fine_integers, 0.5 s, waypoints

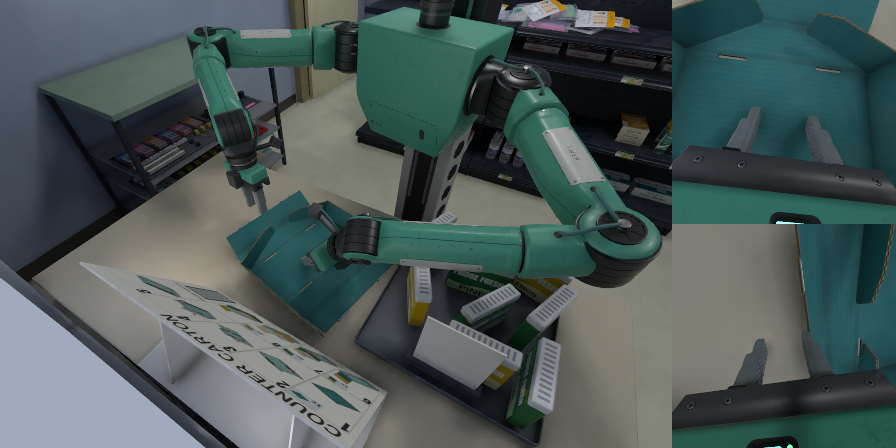R 557 -138 52, 1 13 -99, 0 99 13, 42. L 547 69 18, -3 -66 -75, -100 6 0, 54. Base. Camera 874 440 617, -51 -48 -71, -68 73 -1
55672,-13760,5248,72,31228,2012,4195,54671,6948,1832,17470,-18476,6578,5433,0,0,0

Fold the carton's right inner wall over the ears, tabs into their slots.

55580,-12482,5848,-30,31227,2221,4403,54527,6783,1216,17499,-18407,6585,5432,8,-16,-6
